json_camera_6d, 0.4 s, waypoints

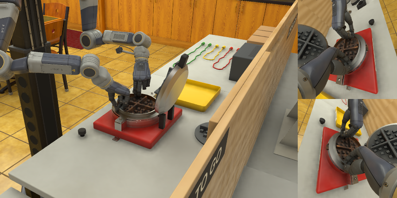R -123 35 1187, -2 88 47, 86 -22 46, 0, tips 16 40 124, 24 53 125, 6 53 125, -10 41 57, -22 41 51. L -50 -27 1304, -3 88 47, -1 -47 88, 0, tips 16 -42 124, 23 -54 125, 6 -54 124, -10 -41 57, -21 -41 51. Base. Camera 1484, 3 -88 -47
{"right": {"position": [-0.123, 0.035, 1.187], "rotation": [-0.514, -0.415, 0.751, 0.858, -0.223, 0.463], "gripper": 0.000, "thumb": [0.016, 0.040, 0.124], "index": [0.024, 0.053, 0.125], "middle": [0.006, 0.053, 0.125], "ring": [-0.010, 0.041, 0.057], "little": [-0.022, 0.041, 0.051]}, "left": {"position": [-0.050, -0.027, 1.304], "rotation": [-1.000, -0.018, -0.024, -0.013, -0.473, 0.881], "gripper": 0.000, "thumb": [0.016, -0.042, 0.124], "index": [0.023, -0.054, 0.125], "middle": [0.006, -0.054, 0.124], "ring": [-0.010, -0.041, 0.057], "little": [-0.021, -0.041, 0.051]}, "base": [0.000, 0.000, 0.000]}

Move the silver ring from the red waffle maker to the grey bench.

{"right": {"position": [-0.131, 0.001, 1.171], "rotation": [-0.514, -0.415, 0.751, 0.857, -0.223, 0.465], "gripper": 0.000, "thumb": [0.023, 0.088, 0.090], "index": [0.017, 0.029, 0.110], "middle": [0.004, 0.028, 0.108], "ring": [-0.011, 0.044, 0.055], "little": [-0.021, 0.041, 0.052]}, "left": {"position": [-0.059, -0.061, 1.287], "rotation": [-1.000, -0.016, -0.023, -0.013, -0.473, 0.881], "gripper": 0.000, "thumb": [0.024, -0.090, 0.089], "index": [0.017, -0.028, 0.110], "middle": [0.004, -0.031, 0.109], "ring": [-0.010, -0.043, 0.055], "little": [-0.022, -0.042, 0.051]}, "base": [0.000, 0.000, 0.000]}
